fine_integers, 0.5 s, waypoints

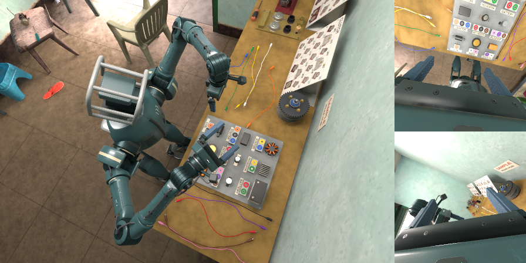R 485 -7 488, 44 89 7, 55 -21 -80, 110. L 381 168 406, 0 0 -100, 0 -100 0, 110. Base. Camera 555 -267 1231, -22 30 -93, 91 39 -9
48538,-717,48847,-15599,-1337,-8740,11000,38105,16843,40611,31406,16,9,11000,0,0,0

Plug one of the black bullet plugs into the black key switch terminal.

50113,-7664,42227,-18976,3411,-4253,11000,38103,16832,40596,31411,14,8,11000,-82,77,-3
